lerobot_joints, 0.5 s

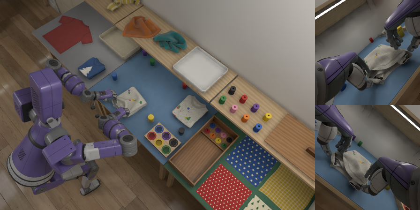R joints 120 32 -122 126 9 -76 109, 496 -42 769, 31 3 -95, 93 19 31, 24, tips 15 27 124, 21 67 125, 4 66 125, -13 66 121. L joints 102 51 -101 128 5 -67 87, 505 105 769, 30 -3 -95, -93 21 -30, 24, tips 15 -27 124, 21 -66 125, 4 -66 125, -13 -66 122. Torso joints 321. Base. Camera 192 -773 2353, 30 36 -88, 78 -62 1
{"right_j1.pos": 120.2, "right_j2.pos": 32.4, "right_j3.pos": -122.1, "right_j4.pos": 126.3, "right_j5.pos": 8.5, "right_j6.pos": -76.5, "right_j7.pos": 108.6, "right_grip.pos": 25, "right_thumb_x.pos": 14.8, "right_thumb_y.pos": 27.2, "right_thumb_z.pos": 124.2, "right_index_x.pos": 21.1, "right_index_y.pos": 66.5, "right_index_z.pos": 125.4, "right_middle_x.pos": 3.9, "right_middle_y.pos": 66.3, "right_middle_z.pos": 125.4, "right_ring_x.pos": -12.5, "right_ring_y.pos": 66.0, "right_ring_z.pos": 121.4, "left_j1.pos": 101.8, "left_j2.pos": 51.3, "left_j3.pos": -101.0, "left_j4.pos": 127.9, "left_j5.pos": 4.7, "left_j6.pos": -67.0, "left_j7.pos": 87.2, "left_grip.pos": 25, "left_thumb_x.pos": 15.2, "left_thumb_y.pos": -27.3, "left_thumb_z.pos": 124.2, "left_index_x.pos": 20.9, "left_index_y.pos": -66.2, "left_index_z.pos": 125.1, "left_middle_x.pos": 3.7, "left_middle_y.pos": -66.2, "left_middle_z.pos": 125.2, "left_ring_x.pos": -12.5, "left_ring_y.pos": -66.1, "left_ring_z.pos": 121.5, "t1.pos": 320.6, "forward.pos": 0.0, "left.pos": 0.0, "turn_left.pos": 0.0}

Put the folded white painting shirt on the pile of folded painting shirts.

{"right_j1.pos": 121.5, "right_j2.pos": 32.6, "right_j3.pos": -121.8, "right_j4.pos": 127.7, "right_j5.pos": 9.8, "right_j6.pos": -77.2, "right_j7.pos": 108.4, "right_grip.pos": 26, "right_thumb_x.pos": 15.1, "right_thumb_y.pos": 27.3, "right_thumb_z.pos": 123.9, "right_index_x.pos": 21.0, "right_index_y.pos": 65.9, "right_index_z.pos": 125.1, "right_middle_x.pos": 4.1, "right_middle_y.pos": 67.0, "right_middle_z.pos": 125.4, "right_ring_x.pos": -12.5, "right_ring_y.pos": 67.3, "right_ring_z.pos": 121.5, "left_j1.pos": 103.1, "left_j2.pos": 51.7, "left_j3.pos": -101.1, "left_j4.pos": 129.4, "left_j5.pos": 6.0, "left_j6.pos": -68.0, "left_j7.pos": 87.0, "left_grip.pos": 25, "left_thumb_x.pos": 15.1, "left_thumb_y.pos": -27.1, "left_thumb_z.pos": 124.3, "left_index_x.pos": 20.9, "left_index_y.pos": -66.6, "left_index_z.pos": 125.0, "left_middle_x.pos": 3.7, "left_middle_y.pos": -66.3, "left_middle_z.pos": 125.2, "left_ring_x.pos": -12.7, "left_ring_y.pos": -66.2, "left_ring_z.pos": 121.7, "t1.pos": 321.0, "forward.pos": 0.0, "left.pos": 0.0, "turn_left.pos": 0.0}
